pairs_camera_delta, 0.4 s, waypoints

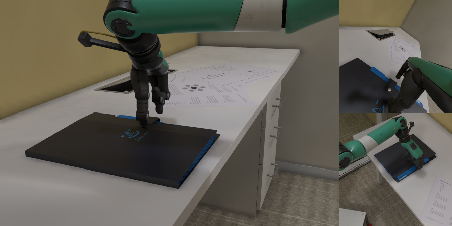R -39 1 782, 4 93 36, 33 -35 87, 44, tips 21 14 149, 21 102 153, 8 54 90. Camera 1042, -3 -95 -32

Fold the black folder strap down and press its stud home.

position x=-1 y=-55 z=-19 rotation rx=+0.0 ry=+0.0 rz=-0.1 grip=+4 thumb thumb_x=+2 thumb_y=-3 thumb_z=+3 index index_x=+0 index_y=+2 index_z=+2 middle middle_x=+0 middle_y=+0 middle_z=+3
